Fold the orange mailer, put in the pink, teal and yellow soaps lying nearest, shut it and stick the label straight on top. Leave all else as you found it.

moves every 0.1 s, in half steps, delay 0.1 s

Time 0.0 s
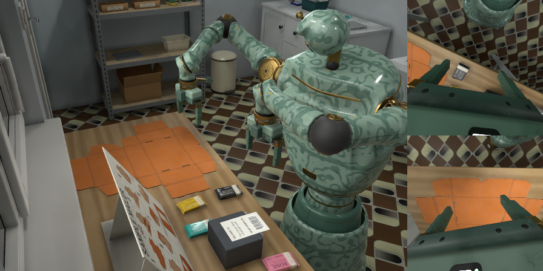C531 R483680579500600499560500420110e520606639 L544676509500600501561501420110e570616441

hold
B500498499
B501491496
B502483492
R497502503 B502474488
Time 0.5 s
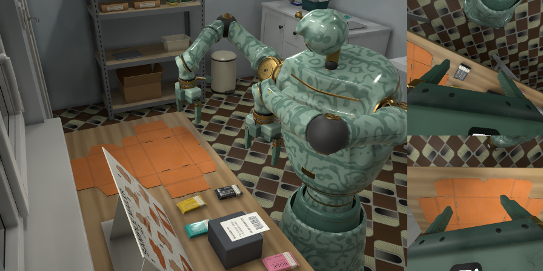C531 R482680582500600500559500419110e519606641 L542676511500600501560501420110e568616442

B503466484
L500498503 B503460481
B504454478
B504449476
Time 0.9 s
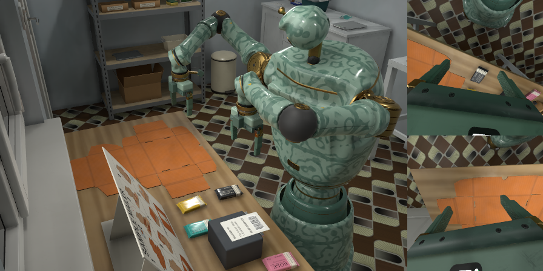C531 R473680601500600500555500417110e514606656 L530676527500600501556501417110e554616455

B504446475
L501500501 B504445474
B504445474
B504446475
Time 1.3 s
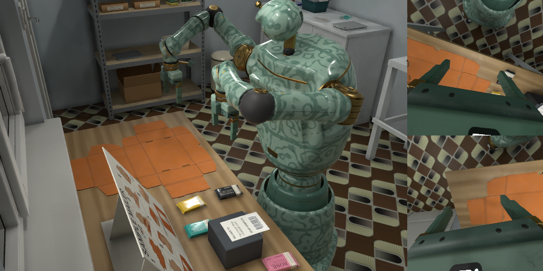C531 R462680630500600499548500413110e508606681 L513676552500600501549501413110e533616478

B504449476
B504453478
B503458480
B503464483
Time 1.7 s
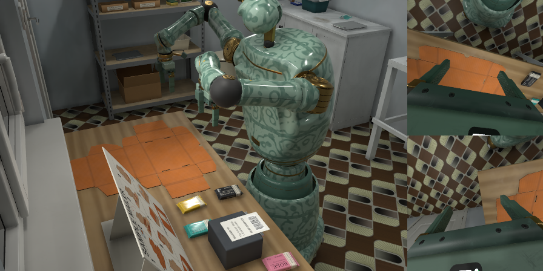C531 R455680657500600499542499409110e503606706 L500676576500600501543500410110e513616502

B503473487
B502481491
B501490495
hold
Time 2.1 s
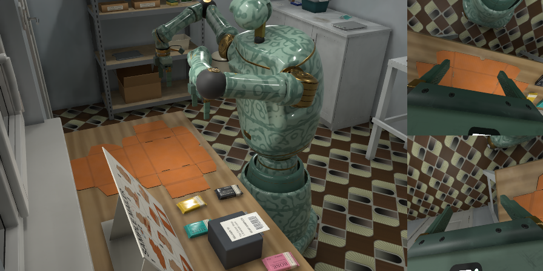C531 R451680672500600499539499408110e502606721 L493676589500600501540500408110e503616516

hold
hold
hold
hold
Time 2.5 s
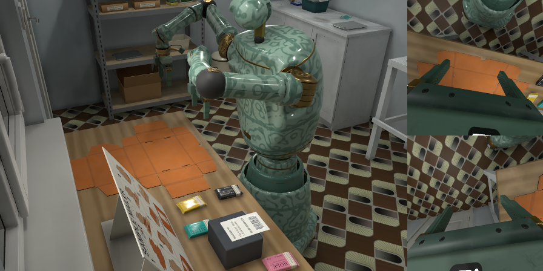C531 R451680672500600499539499408110e502606721 L493676589500600501540501408110e503616516

L500498500
L496500502503502503500
L489500506506506505500e501500496
L484498509508510510500e503498494
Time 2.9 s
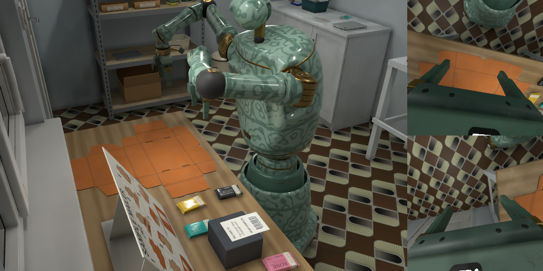C531 R451680671500600499539500408110e502606721 L493676589499600502538503408110e503617516

L477496511511512512500e504500490
L470496516515516516500e505502486
L463494518515520522500e505502486
L457488521517524526500e506504481
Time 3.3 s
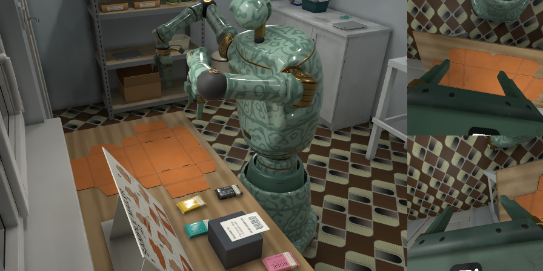C531 R451680671500600499539499408110e502606721 L486675593488598513525516405110e504617513

L453482525519530530500e506506481
L449476527519534536500e507504480
L445468526519538541500e510504477
L443460527517542547500e510506477
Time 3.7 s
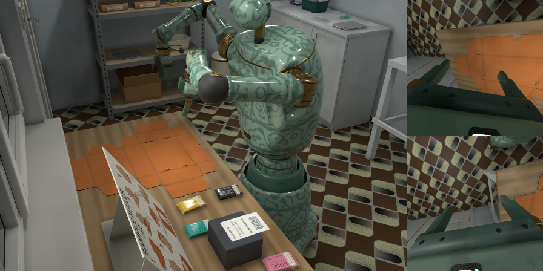C531 R451680671500600499539499408110e502606721 L476671598471591529500530405110e505617511

L444450530514546556500e510506477
L445440528513548563500e514504470
L452430527509552570500e515506468
L463420526503556578500e515510468
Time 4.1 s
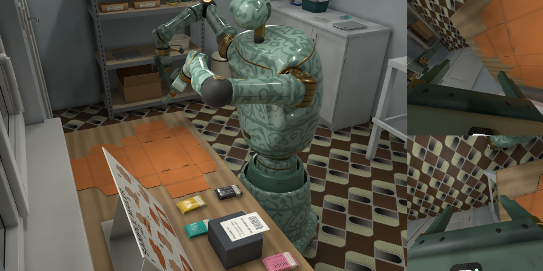C531 R451680671500600499539499408110e502606721 L462658605449566554448526419110e508618504

L476414524499556585500e515514471
L490410520495558592500e519512466
L508412518490558598500e521508465
L525416514484556604500e521512465
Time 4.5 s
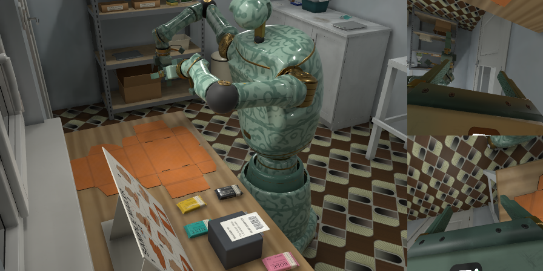C531 R451680671500600499539499408110e502606721 L459642609443536574418484445110e510619499

L543424509480556609500
L560438505478554614500
L574456499475554617500
L585476493472552618500
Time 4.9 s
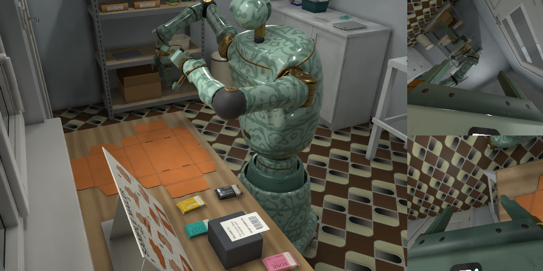C531 R451680671500600499539499408110e502606721 L472626610464505593456411488110e516621490

L591498488472552618500
L594522479471552619500
L590544468468552616500
L584562460466554612500
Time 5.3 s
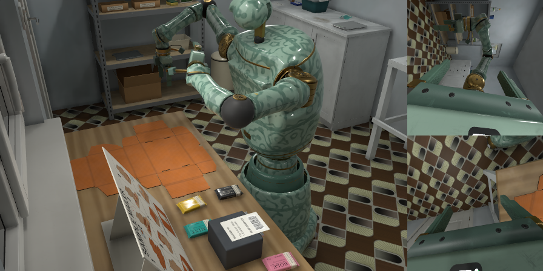C531 R451680671500600499539499408110e502606721 L488629606492507599531405509110e521624485

L574578451465556608500
L562588440463556601500
L547594430463556595500e527504479
L535596419462558587500e526508480
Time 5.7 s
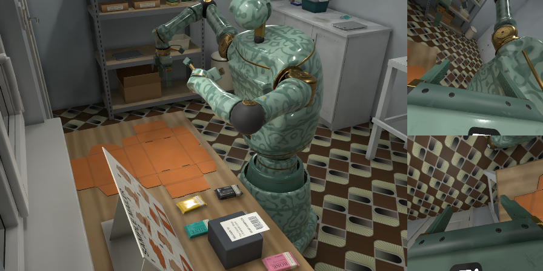C531 R451680671500600499539499408110e502606721 L503646594515536592592460501110e527625479

L522596412460558577500e525506482
L513590407457556569500e523504483
L505582402455554562500e522502488
L498570401456550552500e521500489
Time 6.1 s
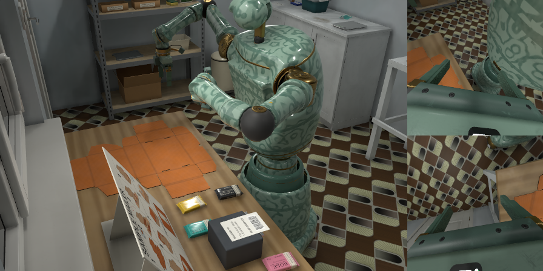C531 R451680671500600499539499408110e502606721 L507666575518570569593510465110e533628475

L495560401457546545500e521500489
L491552403458544538500e519502488
L489540407460540529500e516502491
L491530414463534523500e515500492
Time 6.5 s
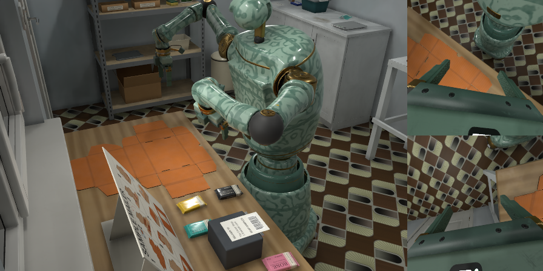C531 R451680671500600499539500408110e502606721 L504680552510592537567521429110e540629471

L493522421466530520500e517500493
L492516428468526514500e514500494
L494512438471522511500e510500495
L497510446476518508500e510502495
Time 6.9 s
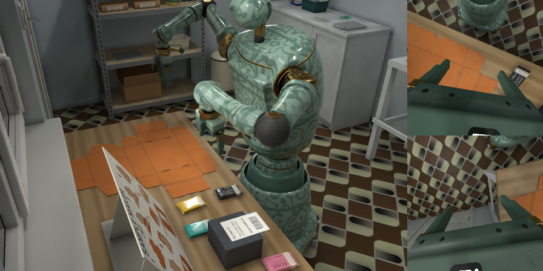C531 R452680671500600499539499408110e502606721 L503684536503599514549510413110e543629469

L498504455481514507500e508500497
L498502466483510504500e504500498
L500500476487508502500e503500500
L501500484493506502500e503500500
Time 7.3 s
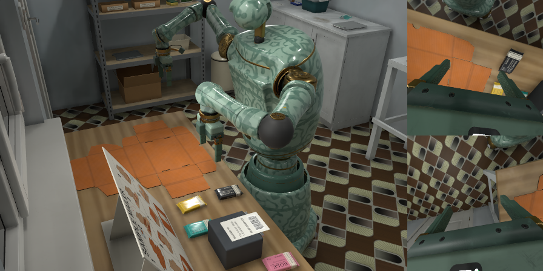C531 R451680671500600499539500408110e502606721 L502685529501600503542502409110e545630469

L501500493496502502500
hold
L500498500
hold
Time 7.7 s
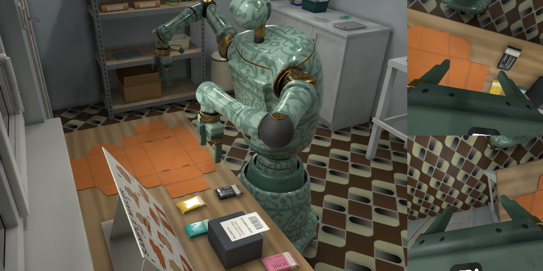C531 R451680671500600499539500408110e502606721 L502685527500600500540500408110e545629468

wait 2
R499500499499500501500
R493502496496500504500
R487502491495502509500
R481502488495502512500
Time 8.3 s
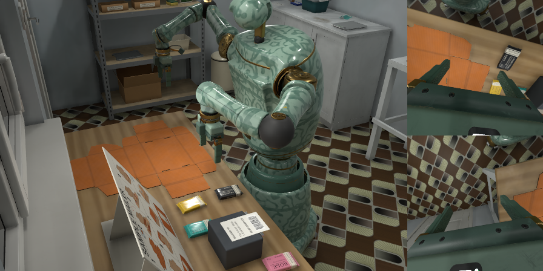C531 R450680671498600498539499408110e502607721 L502685527500600500540500408110e545629468

R477504484491502513500e501502501
R469504480487502518500e503502503
R465500476486502522500e504508504
R459496471484500526500e503512505
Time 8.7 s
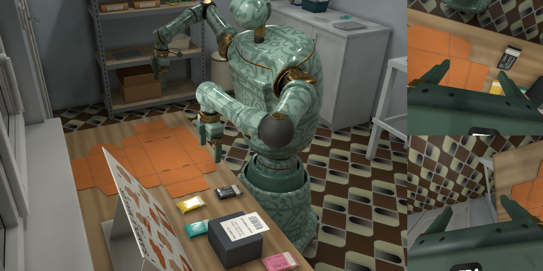C531 R443681666484598489537496407110e502608722 L502685527500600500540500408110e545629468

R454496467482498529500e502514504
R450490460478496531500e503512505
R449482455475494534500
R451474450474492538500
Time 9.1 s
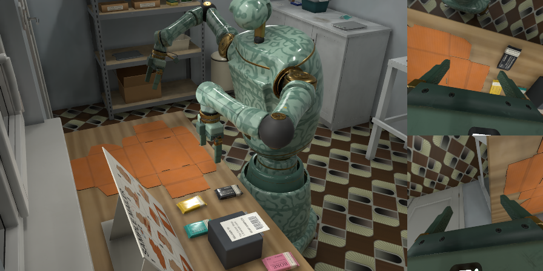C531 R433679658464589473542490410110e502612723 L502685527500600500540500408110e545630468

R452464446471490541500
R456454441468488541500e502512504
R463446437465486541500e500508503
R475436435464482540500e501506501
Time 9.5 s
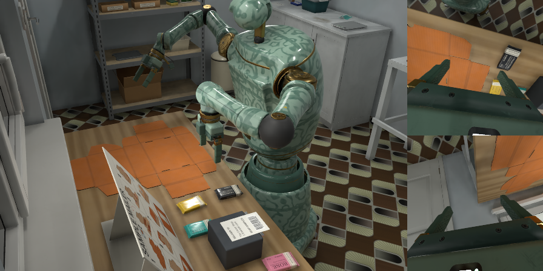C531 R424671647445570454551485416110e502615724 L502685527500600500540500408110e545629468

R491426433461478540500e506510505
R508420432460474539500e506508505
R527418431461464540500e503506503
R549422428471452550500
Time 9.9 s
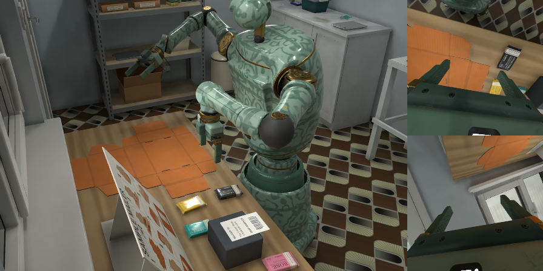C531 R424656632441537428570480432110e502616724 L502685527500600500540500408110e545629468

R567428426488442567500
R580438429502436591500
R591454431512436613500
R597470437514440625500
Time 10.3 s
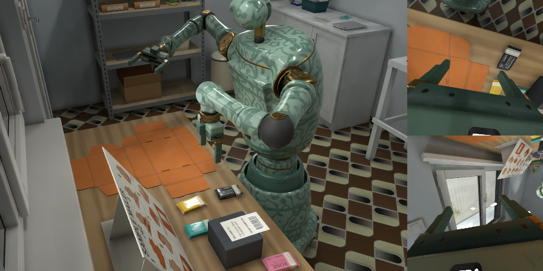C531 R441641615472503404590536475110e500623724 L502685527500600500540500408110e545629468

R605484443510442633500
R611500454506442634500
R611516463499440633500
R608532473494438632500
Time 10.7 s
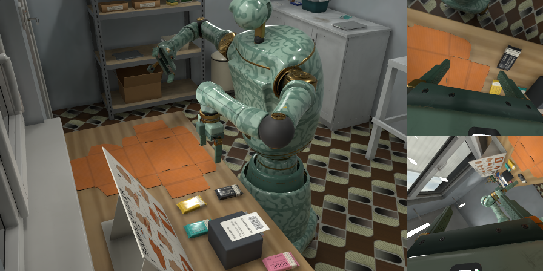C531 R465641605516500401521598504110e492632721 L502685527500600500540500408110e545629468

R600546485490436628500e455530475
R589558497488434624500e457520473
R580570504485428627500e454514470
R560578511485428616500e456512468
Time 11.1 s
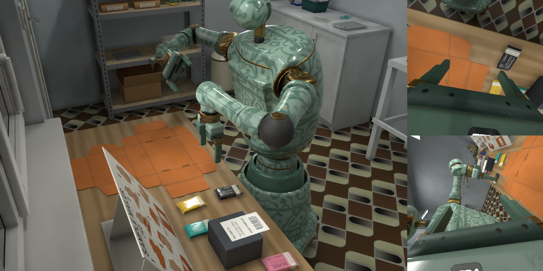C531 R484653604552524418437575482110e484637716 L502685527500600500540500408110e545629468

R539578519486428606500e459508468
R522576523487426598500e459504465
R504572525491426591500e458500463
R489566528493428583500e463492467
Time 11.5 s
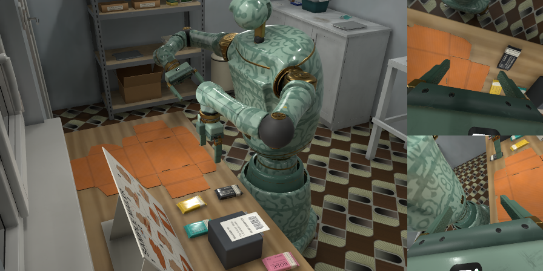C531 R489668608560554442423522440110e477638711 L502685527500600500540500408110e545629468

R476560527496430577500
R467552524499432569500
R462540525503436562500
R456532522506440556500
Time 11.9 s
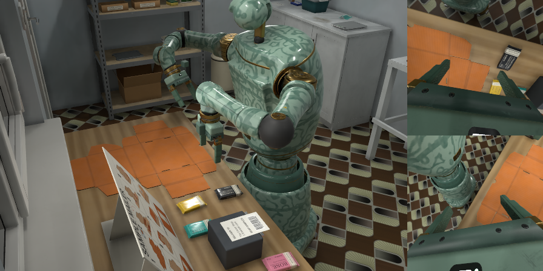C531 R482680614546583468462486408110e470636704 L502685527500600500540500408110e545629468

R453524519506444551500
R454516515508450545500
R455508514511456539500
R458504511510462533500
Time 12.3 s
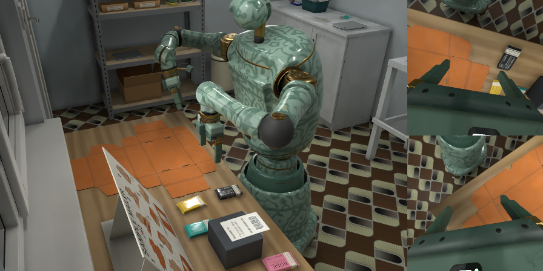C531 R472685618523596487508485401110e465634699 L502685527500600500540500408110e545629468

R464500508510466528500
R471498506508472524500
R476496506507478519500
R482496505506484514500
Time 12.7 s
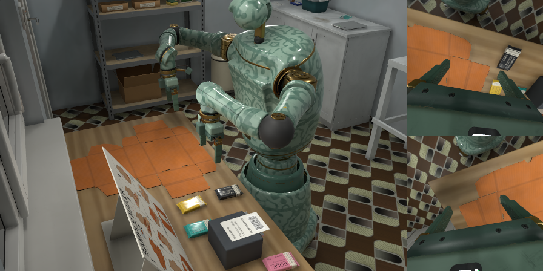C531 R463685620505600498535496406110e462629694 L502685527500600500540500408110e545629468

R486496504505490510500e495500490
R493498502503494505500
hold
hold
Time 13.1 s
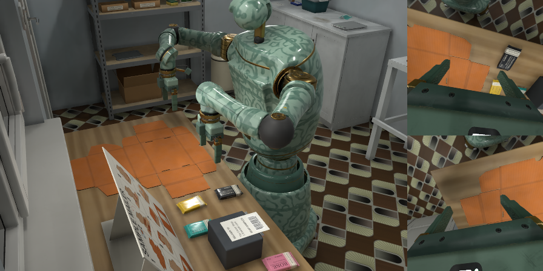C531 R461685620500600500540500408110e462629693 L502685527500600500540500408110e545629468

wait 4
R501516501500500500463 L501518501500500500463
R501534501500500500460 L501534501500500500460
R500542500500502500460 L501540501500500500460
R500542500500502500460 L501540501500500500460
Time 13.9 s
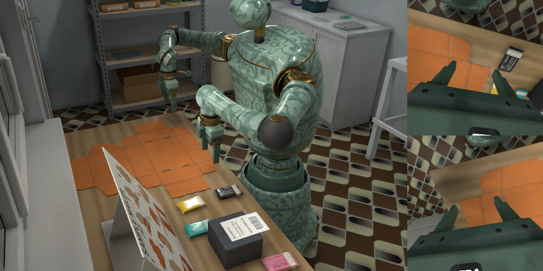C531 R461688620500600500540500408070e462631693 L502689527500600500540500408070e545631468

R501540501499500501460 L501540501500500500460
R501538501499500501470 L501538501500500500470
R501522501 L503522500
hold
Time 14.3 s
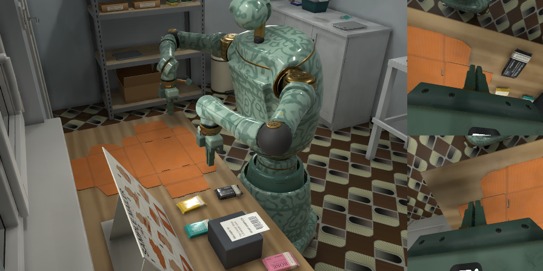C531 R461698621500600500540500408000e462636693 L502698527501600500540500408000e545637469

hold
hold
R500500500 L500500500
hold
hold
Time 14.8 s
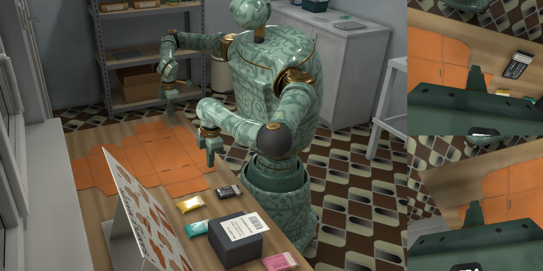C531 R461698621500600500540500408000e462636693 L502698527500600500540500408000e545637469

R500500500
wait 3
R504528496 L494526500
R507554493 L489550501
R504550496503500500500 L492544500
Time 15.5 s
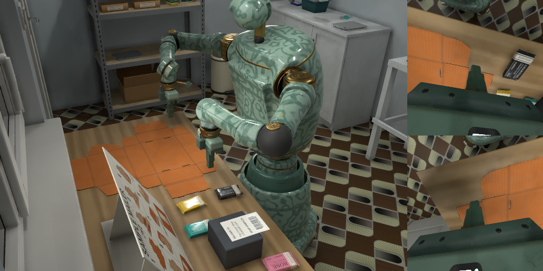C531 R462703620500600500540500408000e461639692 L501702527500600500540500408000e544640469

R501530499 L497524500
R503516500 L500512500
R503510500 L501508501
R500508500 L500508500
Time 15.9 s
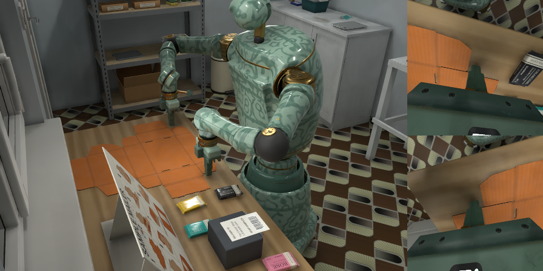C531 R462709619500600501540501408000e460641690 L500708527500600500540500408000e543642470

R500508500 L500508500
R500508500 L501508501
R501510501 L500508500
R501512501 L500508500500502500500
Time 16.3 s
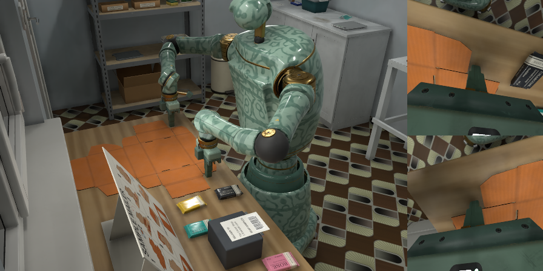C531 R462710619500600501540501408000e461641690 L500709527500600500540500408000e543642470

hold
hold
R504506496 L499504504
R505500491 L496500507
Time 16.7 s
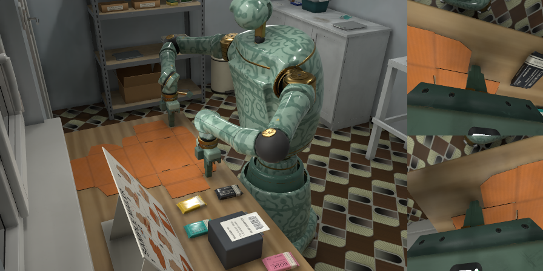C531 R462710619500600501540501408000e460641690 L500709527500600500540500408000e543642470

R509500487 L495500512
R508500488 L496500510
hold
L500500503
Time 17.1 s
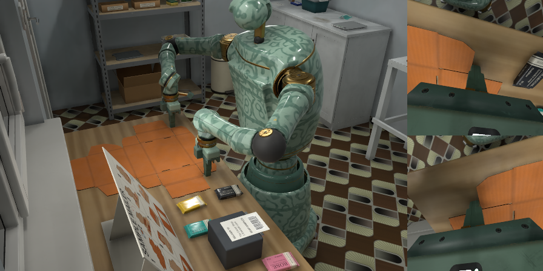C531 R463710618500600501540501408000e459641688 L499709529500600500540500408000e541642471

R501500499
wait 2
R503500497 L499500504
R503500494
L497500506
hold
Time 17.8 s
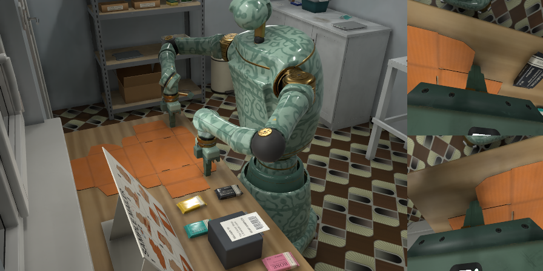C531 R463710617500600502539502408000e459641688 L499709529500600499540499408000e541642471

hold
R503496494 L497496506
R504492493 L498490509
R505482491 L496482510
R507470490 L495472512
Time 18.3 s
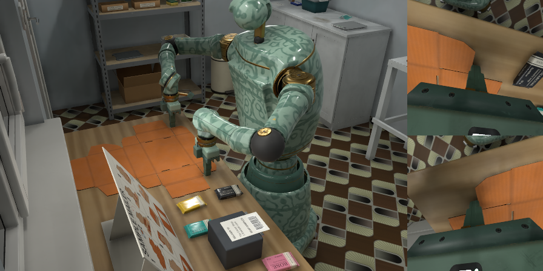C531 R463710617500600502539502408000e459641688 L499708529501600499540498408000e541642471

R508460485 L494460516
R509460484 L494460516
R500490497 L500490503
R492524515 L506524487
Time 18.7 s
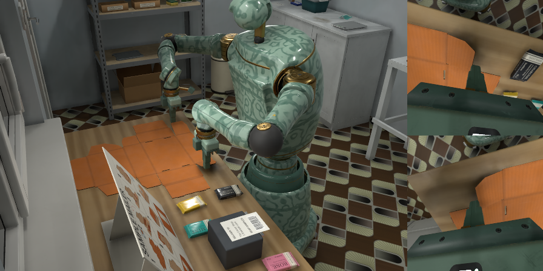C531 R464702616499600502539502408000e458638687 L499701531500600499540499408000e539638471

R492540515 L508540485
R498536509 L505536494
R501518499 L500518503
R504500493 L498500509
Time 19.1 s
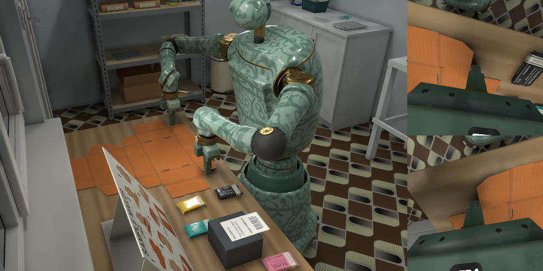C531 R463709618500600501540501408000e460641689 L500708529500600500540500408000e542641470

R507478490 L495478512
R508462485 L494462513
R512456478 L491456522
R514458472497500500500 L489458528503500503500
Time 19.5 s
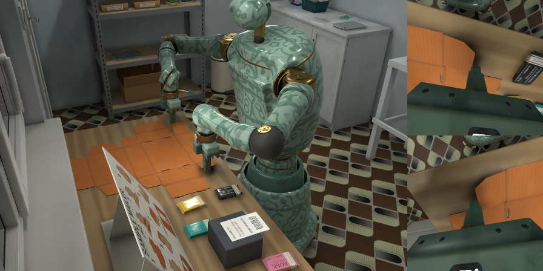C531 R464704616500600501539501408000e458638686 L499703531500600499540499408000e539638472

R518462462490500496500 L484462536509500505500
R520468456484500494500 L481468545515500508500
R520478456481500491500 L481478545519500509500
R518484459480500490500 L481486542522500509500
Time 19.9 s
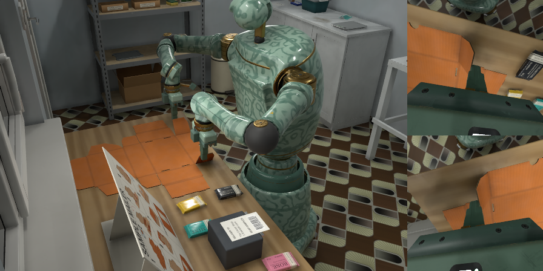C531 R467697609502600495539495408000e457637684 L496696537497600505540506408000e536637473

R518490459478500491500 L482492541522500509500
R518496459478500491500 L484498542522500509500
R516502461478500491500 L485502540520500510500e504536504
R518508462480500493500 L484508539519500509500
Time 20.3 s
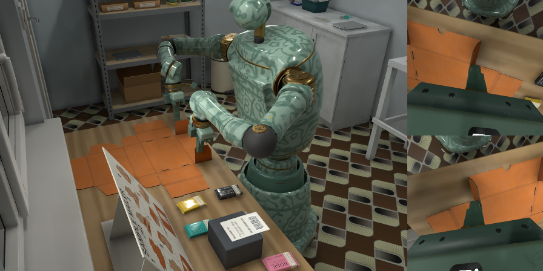C531 R471695599509597479538477411000e457642683 L491694548491597522539524411000e536644474

R518512462481500494500 L485514538517500508500
R515518465483500492500 L485518538517500508500
R512524468484500494500 L486522533515500508500
R513528471486500495500 L487526529513500506500
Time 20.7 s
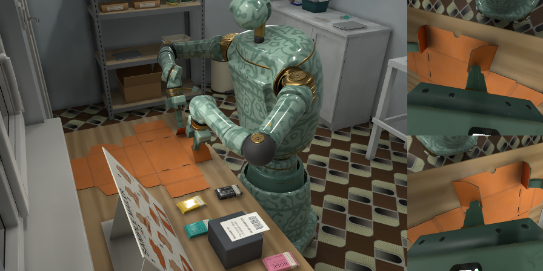C531 R474698592514594468537465414000e457647682 L488697555486593533537536414000e536650475

R512528478 L491528525
R509526484 L495526517503500503500
R505522488 L496524510
R504514496 L500512503499500499500
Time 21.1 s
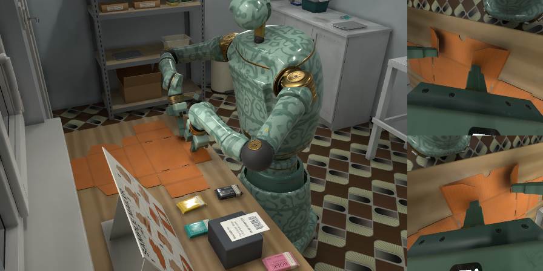C531 R476705586516591462536458417000e458653679 L486704560483591539536542417000e535656478

R498482509509500502500 L505474488488500495500
R494448522519500506510 L511434472477500490510
R489430530525500511507 L519418458470500486509
R485428538528500511508 L522424452467500486514
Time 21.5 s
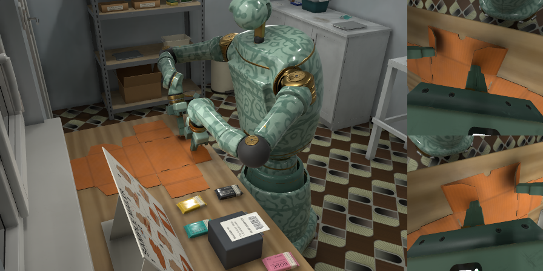C531 R476701588514594468537465414009e456649678 L487698558487594531537534414010e532650478

R485442540528498511500 L519448461470500492500
R494460540528498511540 L514474472473500497521
R512482538528500514536 L508494483472498510500
R526500534525500517509 L505500488471498520511
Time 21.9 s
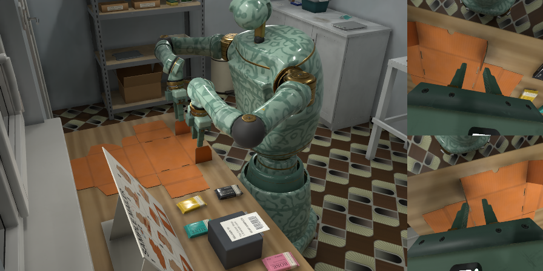C531 R473689596506599486539485409047e453636675 L491687549492599510539512409044e527635479

R524514521516500512500 L504504493476498521500
R510526509509500505500 L500508497481498518500
R502542504 L496526496488500511500
R499550501 L491540495
